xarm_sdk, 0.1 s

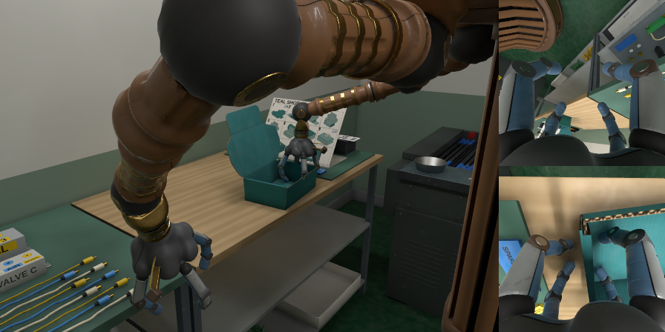R 704 -451 20, 0 2 -100, 72 70 1, 71, tips 0 -34 179, 55 0 179, 0 56 179, -35 0 179. L 423 468 129, 14 -38 -92, 12 92 -36, 109, tips 0 64 179, 64 0 179, 0 -64 179, -65 0 179. Base. Camera -147 939 642, 59 -73 -33, -78 -62 -1
right.set_servo_cartesian([703.6, -451.0, 20.5, 179.3, -0.9, 134.1])
right.set_gripper_position(310)
right.move_thumb(0.0, -34.5, 178.9)
right.move_index(54.9, -0.3, 179.0)
right.move_middle(0.3, 56.4, 178.6)
right.move_ring(-34.8, 0.2, 179.1)
left.set_servo_cartesian([422.9, 467.5, 128.6, -158.3, 9.8, 176.7])
left.set_gripper_position(474)
left.move_thumb(0.0, 64.3, 179.1)
left.move_index(64.2, -0.1, 178.9)
left.move_middle(0.0, -64.2, 179.0)
left.move_ring(-64.6, 0.2, 178.8)
base.move(0.0, 0.0, 0.0)

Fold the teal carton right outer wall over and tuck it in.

right.set_servo_cartesian([704.2, -450.6, 17.9, 179.4, -0.4, 134.1])
right.set_gripper_position(324)
right.move_thumb(0.0, -39.0, 178.9)
right.move_index(57.4, 1.7, 179.4)
right.move_middle(0.3, 59.8, 179.2)
right.move_ring(-38.8, 0.2, 179.1)
left.set_servo_cartesian([423.2, 467.3, 128.6, -158.3, 9.9, 176.7])
left.set_gripper_position(476)
left.move_thumb(0.0, 64.6, 179.1)
left.move_index(64.6, -0.1, 179.0)
left.move_middle(0.0, -64.6, 179.0)
left.move_ring(-65.0, 0.2, 178.8)
